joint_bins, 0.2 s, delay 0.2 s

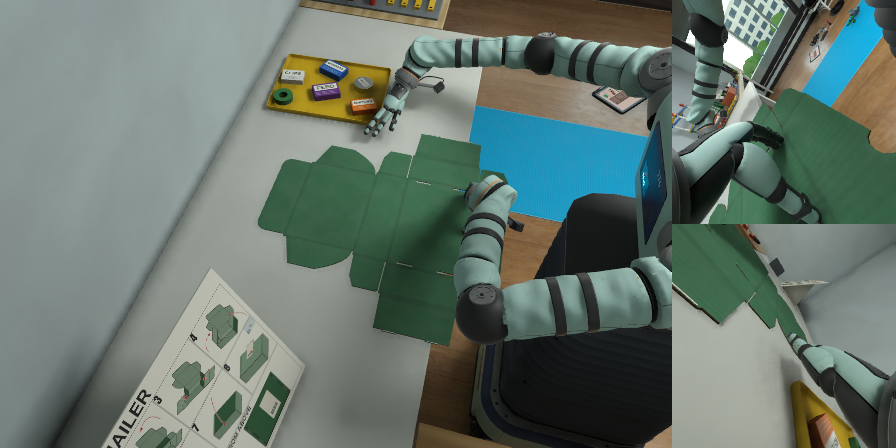R joints 59 51 -45 47 142 -68 -73, 645 -303 795, 25 18 -95, 31 92 25, 23, tips 47 87 62, 22 118 85, 3 128 86. L joints 78 37 -82 114 66 -53 24, 399 -60 813, 21 -1 -98, -2 100 -1, 81, tips 13 11 103, 18 -89 104, 4 -90 105. Torso joints 201. Base. Camera 485 774 1812, 15 -58 -80, -96 -27 1

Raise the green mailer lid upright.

128 128 128 127 128 128 128 70 128 128 128 128 127 129 128 128 128 126 127 127 126 126 129 126 255 128 128 128 128 128 128 128 128 128 128 128 128 128
